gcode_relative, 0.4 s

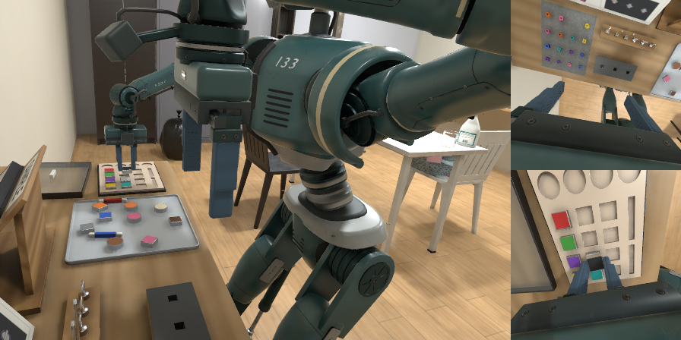R 370 -417 59, 0 1 -100, -100 -7 0, 27. L 333 316 309, 0 0 -100, 0 -100 0, 110. Base. Camera 428 661 455, -38 -86 -34, -92 37 9

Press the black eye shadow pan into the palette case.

T1 G91 G1 X5.3 Y-31.8 Z-10.6 A0.2 B-0.3 C-2.8 S17.8
